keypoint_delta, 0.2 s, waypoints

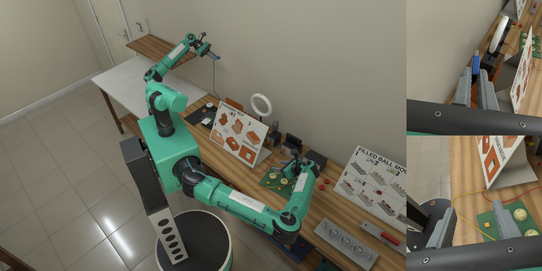R 255 1176 932, -54 55 64, 76 1 65, 51. L -30 927 1699, 76 51 -40, -48 2 -88, 9. Base. Camera 2247, -9 69 72, 99 12 0

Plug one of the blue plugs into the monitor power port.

R500500500 L490444498512488509502489494 B500500500
